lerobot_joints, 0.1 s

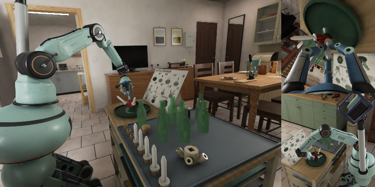R joints -21 48 81 -34 75 44, 469 61 106, -21 -61 -76, 98 -12 -17, 8, tips 0 -11 146, 11 6 146, -10 6 146. Torso joints 232. Base. Camera -53 -765 344, 59 77 -23, 78 -62 -6
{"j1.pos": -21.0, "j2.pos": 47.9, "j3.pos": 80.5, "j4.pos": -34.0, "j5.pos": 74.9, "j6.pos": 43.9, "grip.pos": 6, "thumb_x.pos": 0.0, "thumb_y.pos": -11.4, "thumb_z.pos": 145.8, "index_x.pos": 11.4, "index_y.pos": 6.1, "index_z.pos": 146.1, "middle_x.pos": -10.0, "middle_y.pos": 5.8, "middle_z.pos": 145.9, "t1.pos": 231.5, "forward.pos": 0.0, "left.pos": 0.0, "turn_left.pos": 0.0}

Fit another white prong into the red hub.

{"j1.pos": -20.7, "j2.pos": 48.0, "j3.pos": 81.0, "j4.pos": -34.2, "j5.pos": 74.2, "j6.pos": 44.1, "grip.pos": 0, "thumb_x.pos": 0.0, "thumb_y.pos": 2.6, "thumb_z.pos": 137.9, "index_x.pos": -7.8, "index_y.pos": -5.7, "index_z.pos": 133.1, "middle_x.pos": 8.8, "middle_y.pos": -3.5, "middle_z.pos": 133.9, "t1.pos": 231.5, "forward.pos": 0.0, "left.pos": -0.1, "turn_left.pos": 0.0}
